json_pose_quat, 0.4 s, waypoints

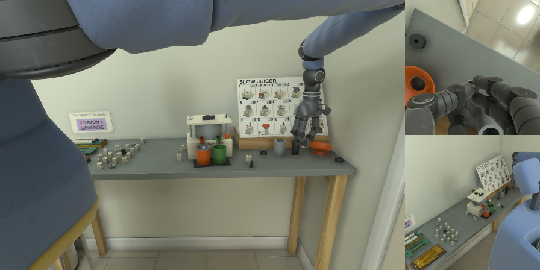R 790 -657 90, 0 0 -100, -58 81 0, 0, tips 0 -9 176, 15 10 178, -15 10 177. Base. Camera -116 -451 426, 91 24 -33, 24 -97 -4
{"arm": {"position": [0.790, -0.657, 0.090], "rotation": [0.001, -0.305, 0.952, 0.000], "gripper": 0.000, "thumb": [0.000, -0.009, 0.176], "index": [0.015, 0.010, 0.178], "middle": [-0.015, 0.010, 0.177]}, "base": [0.000, 0.000, 0.000]}

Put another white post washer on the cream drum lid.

{"arm": {"position": [0.814, -0.521, 0.146], "rotation": [0.002, -0.306, 0.952, 0.005], "thumb": [0.000, 0.003, 0.169], "index": [0.015, 0.000, 0.173], "middle": [-0.015, 0.001, 0.173]}}
